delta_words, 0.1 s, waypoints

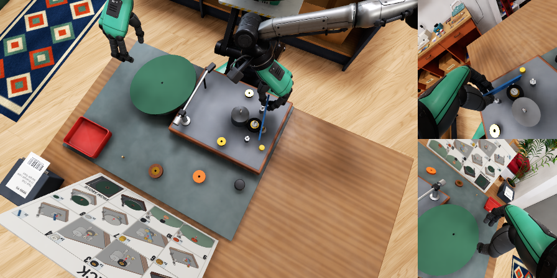R -239 538 435, 0 100 1, -47 1 -88, 48, tips 15 15 125, 24 79 126, 7 79 125, -10 40 66, -21 39 59. L 127 625 299, -8 99 -10, -88 -3 47, 1, tips 16 -37 124, 23 -55 126, 6 -51 125, -10 -40 64, -21 -39 58. Base. Camera 1588, -6 95 30, 100 6 0

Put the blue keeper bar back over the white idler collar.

R right 0 tipaway 0 open 1t500500500i501500500m500501500r500500499l500500500 L left 15 near 10 tipnear 1 close 1t501483494i498510496m500509496r500500496l501500498 B500501500
